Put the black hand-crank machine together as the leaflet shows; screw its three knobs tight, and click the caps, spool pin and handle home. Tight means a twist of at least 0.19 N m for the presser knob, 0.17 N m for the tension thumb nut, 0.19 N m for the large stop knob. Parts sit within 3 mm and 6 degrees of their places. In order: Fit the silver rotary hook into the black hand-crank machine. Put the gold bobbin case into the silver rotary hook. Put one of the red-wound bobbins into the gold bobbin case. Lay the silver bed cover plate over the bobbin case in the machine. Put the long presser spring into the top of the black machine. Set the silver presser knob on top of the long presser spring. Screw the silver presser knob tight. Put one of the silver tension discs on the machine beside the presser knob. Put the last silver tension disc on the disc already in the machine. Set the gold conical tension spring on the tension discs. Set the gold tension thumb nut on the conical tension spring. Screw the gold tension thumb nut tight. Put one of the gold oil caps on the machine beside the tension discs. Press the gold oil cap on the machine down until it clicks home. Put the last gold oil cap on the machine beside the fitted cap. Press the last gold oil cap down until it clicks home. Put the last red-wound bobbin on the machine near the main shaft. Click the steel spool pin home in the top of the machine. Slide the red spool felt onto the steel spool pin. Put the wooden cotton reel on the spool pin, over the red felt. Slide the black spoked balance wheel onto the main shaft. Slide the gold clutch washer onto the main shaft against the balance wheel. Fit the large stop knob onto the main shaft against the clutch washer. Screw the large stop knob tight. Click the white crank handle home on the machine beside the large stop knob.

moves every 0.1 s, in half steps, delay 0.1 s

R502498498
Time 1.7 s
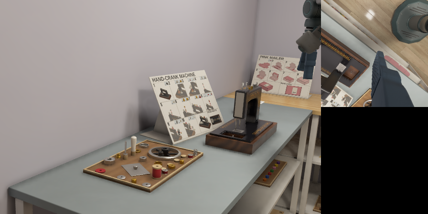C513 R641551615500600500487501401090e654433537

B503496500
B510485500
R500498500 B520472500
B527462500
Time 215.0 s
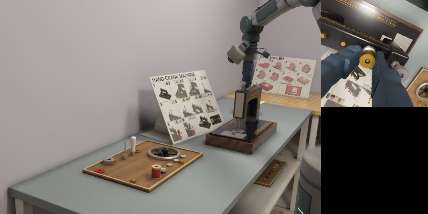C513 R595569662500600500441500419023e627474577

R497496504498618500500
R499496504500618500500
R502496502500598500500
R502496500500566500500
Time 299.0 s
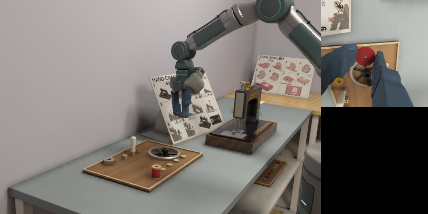C513 R528596620507599491564489424030e593488578

hold
hold
hold
hold
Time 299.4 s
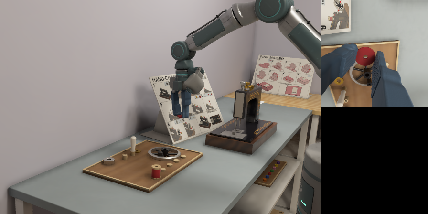C513 R528596620507599491564489424030e593488578

R515490509
R531480521500502500500
R554466539500506500500
R572456553500510500500
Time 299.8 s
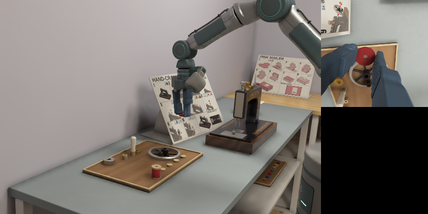C513 R532594624507599491563489424030e597486579

R585446563500512500500
R590440568500516500500
R592436570500518500500
R594438570500520498500
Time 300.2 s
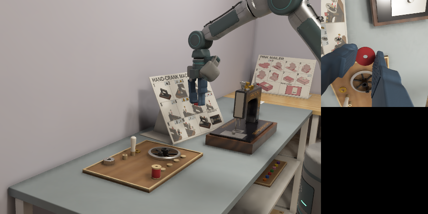C513 R549583638505599490555489418030e609479583

R592436570502520498500
R592434570502520498500
R592434568500522498500
R592436570500522498500
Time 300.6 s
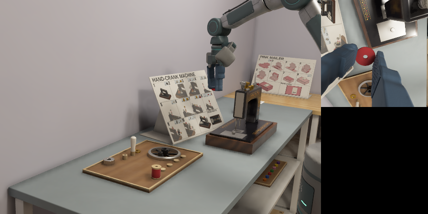C513 R568570653504599490543489410030e620476586

R594438570500520500500
R594438570500520500500
R594440568500518498500
R592444568500516498500
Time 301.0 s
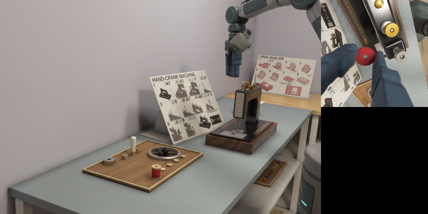C513 R588557668502599489528489405030e628477592

R586456565502512498500
R578470558502510498500
R560490542500506498500
R544506530
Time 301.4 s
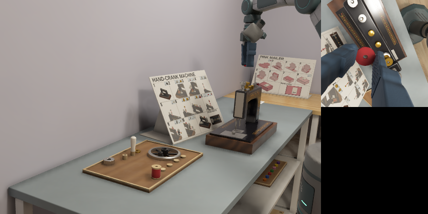C513 R605549682502599489520489403030e634481600

R526518516
R511522506
R504514499
R503504496
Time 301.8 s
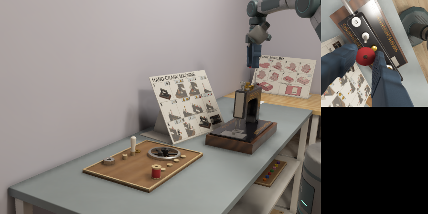C513 R609553685502599489520488403030e635483602

hold
hold
hold
R506498501
R510498502
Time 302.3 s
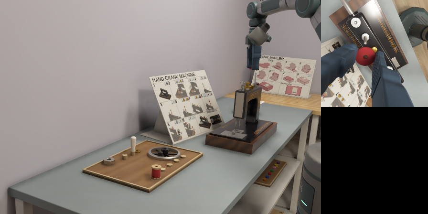C513 R609553685503599489520489403030e635483602

R512498502
R512496502
R512498502
R512500502
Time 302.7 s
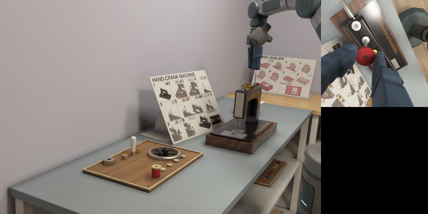C513 R611554686502599489519489403030e636483603

R510504500
R508506499
R506506499
R504508499
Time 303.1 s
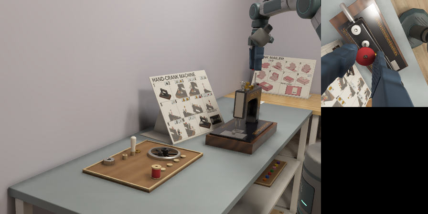C513 R613555687502599489519489403030e637483603

R503508496
R501508496
R501508496
R502510498
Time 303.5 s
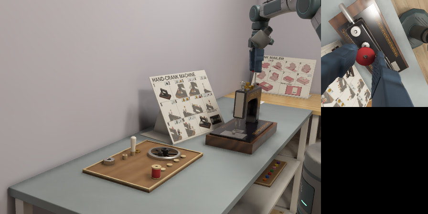C513 R613557687503599489520488403030e636483603

R502510498
R503510496
R501508496
R503508496
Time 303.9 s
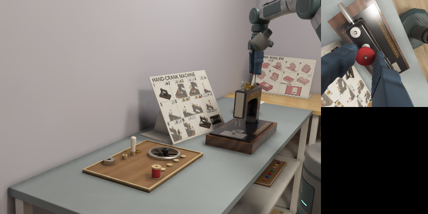C513 R613560687503599489520488403030e636484603

R503510496
R503510496
R501508496
R500508498
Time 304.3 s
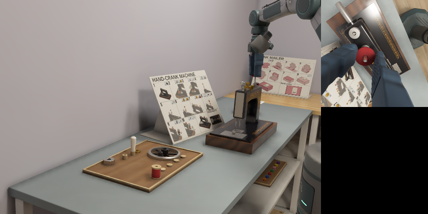C513 R613562687503599489520488403030e636484604

R502508498
R502508498
R503508496
R503508496
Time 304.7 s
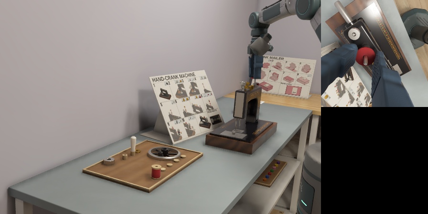C513 R613565687503599489520489403030e636484604

R503508496
R503508496
R500508498
R500508498
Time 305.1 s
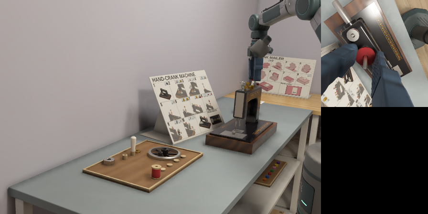C513 R613567687503599489520488403030e636484604

R500508498
R503508496
R503508496
R503508496
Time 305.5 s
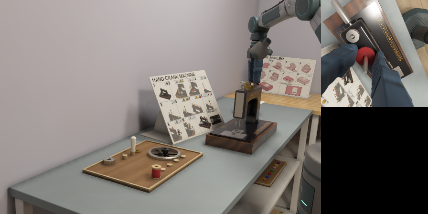C513 R613569687503599489520488403030e636485605

hold
R502498498
hold
hold
hold
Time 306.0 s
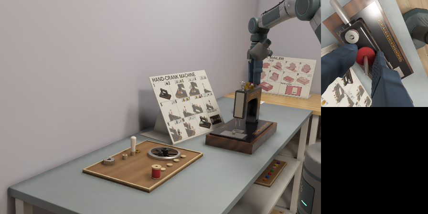C513 R613570687502599489520489403030e636485605

hold
hold
R502498498500500500510
hold
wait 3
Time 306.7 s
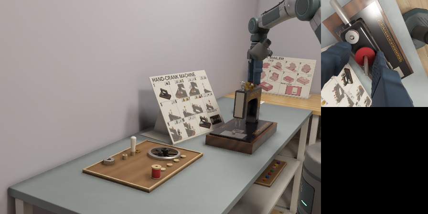C513 R613570687503599489520488403040e636485605

R501496496
R501492494
R503480494
R503466496
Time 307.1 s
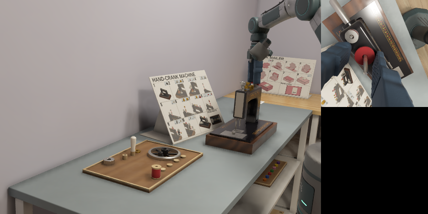C513 R613568687503599489520488403040e636484604

R503450496
R501438496
R499430494
R494432489
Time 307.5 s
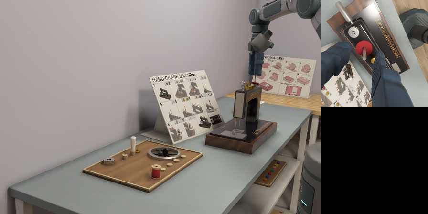C513 R613557686502599489520489403040e637482602

R486444477500498500500
R478458464500494500500
R466470450502492500500
R456478436502490502500
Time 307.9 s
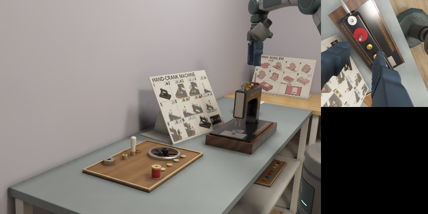C513 R608548680503599490523489403040e635478596

R444490422502486502500
R434498408500482500500
R427508401500480500500
R424514398502478500500
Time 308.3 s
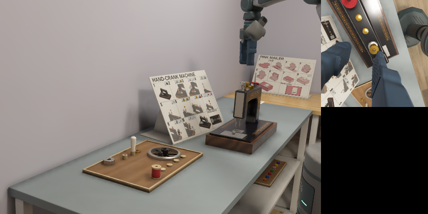C513 R594548662504600491535490407040e632470583

R426520398502474502500
R426522398502472502500
R426526398502472502500
R426530398502472502500
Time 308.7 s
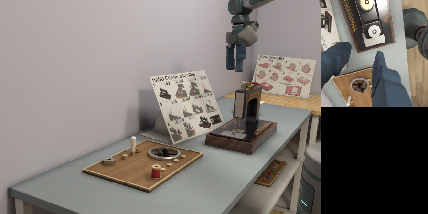C513 R578553641505600494552492415040e629465570

R426532398499472504500
R427532401499470504500
R427534403501470504500
R427536403501470504500
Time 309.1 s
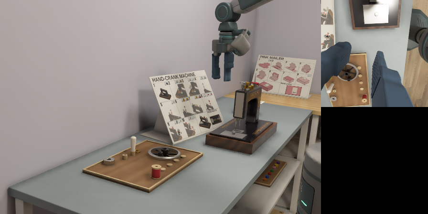C513 R563561620505600496569494428040e625463562

R427538401501468504500
R427540403500468502500
R427542403500470502500
R427544403499470504500
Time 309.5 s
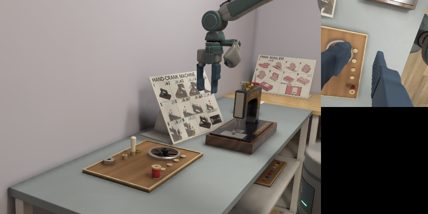C513 R547569600504600498584495446040e618464557

R427546403501470504500
R427546405501472504500
R427550405499474504500
R428552407499474504500
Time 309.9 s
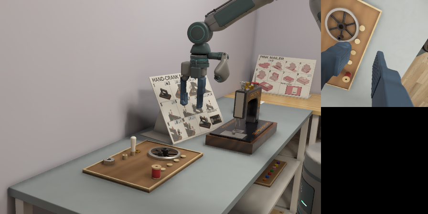C513 R532580579503600500593497464040e608468552

R428554409499474504500
R430556409499476504500
R432560412499480504500
R435564416499482504500
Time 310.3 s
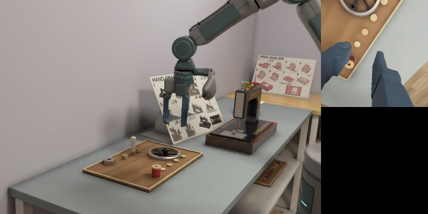C513 R517592560501600501598499481040e595475546

R441564427497486504500
R451564439497490504500
R465562456500494502500
R475558467
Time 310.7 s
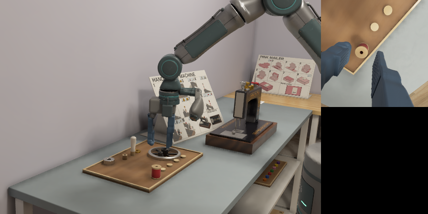C513 R507606547500600501599500489040e583485541

R487548484
R495534495
R500518500
hold
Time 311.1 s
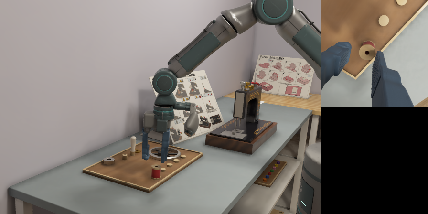C513 R504614544500600501599500489040e579490540

hold
hold
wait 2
R504498503
R503498505
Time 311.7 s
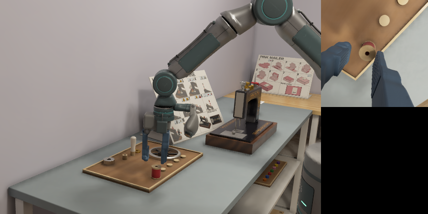C513 R504614544500600501599500489040e579490540

hold
hold
hold
R505508497
R507522493
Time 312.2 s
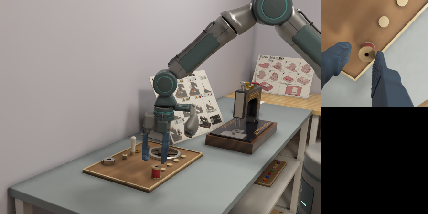C513 R504614545500600501599500489040e579490540

R507534493
R505538497
R504534499
R502524500
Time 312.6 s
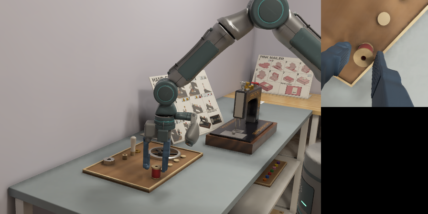C513 R505623544500600501599500489040e576493539

R500512500
R498504502498500500495
R498500500
R502500500
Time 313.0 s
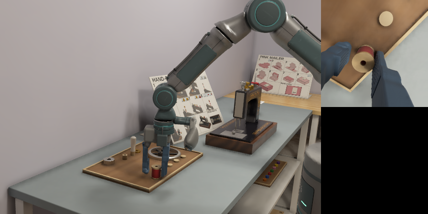C513 R505625544500600500599500489035e574495540

hold
R502498500
R502498500500500502491
R502498500
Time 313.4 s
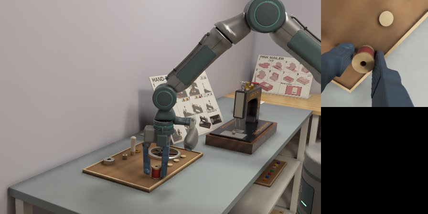C513 R505625544500600500599500489028e574495540

hold
hold
R502484500
R502466500
R504442503
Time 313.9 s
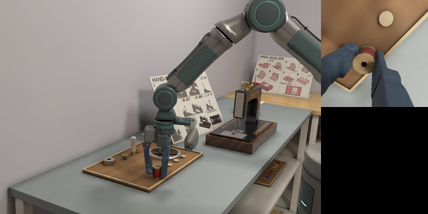C513 R505624544500600500599500489028e575494540

R507428505500502498500
R510416512500506500500
R515412519500510500500
R522412528500512500500
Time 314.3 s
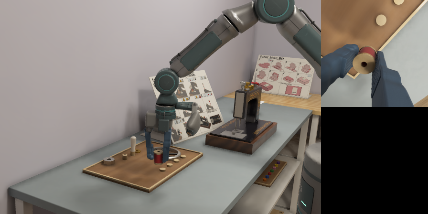C513 R506608545499600500599501486028e584484541

R527416535500512498500
R534420542500514498500
R538422549500516500500
R545424558500518500500
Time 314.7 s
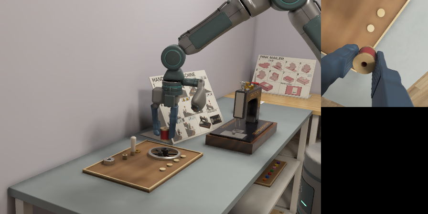C513 R512591553500600500597500476028e594475544

R550426565500520498500
R557428574500522498500
R561430581502524500500
R567432586502524500500
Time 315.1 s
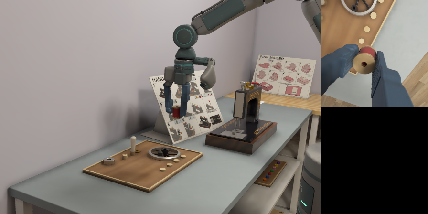C513 R523576568499600499592500462028e607468548

R568436588500526498500
R570444593500528498500
R571448595500530498500
R575452596502530498500
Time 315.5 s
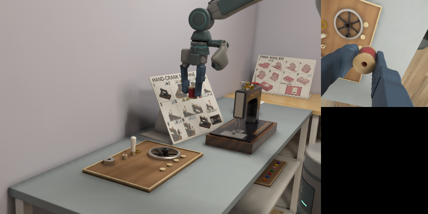C513 R537564587499600499583500445028e619463552

R575454598502528498500
R575458598502528498500
R575460600500530498500
R575464600500530498500
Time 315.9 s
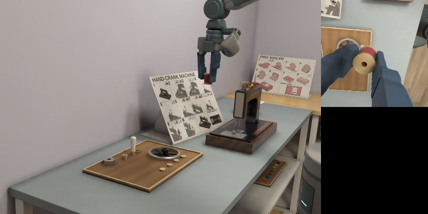C513 R552555608499600500570500428028e627461556

R574466602502530500500
R577470600502528498500
R577472600502528498500
R576474602502526498500
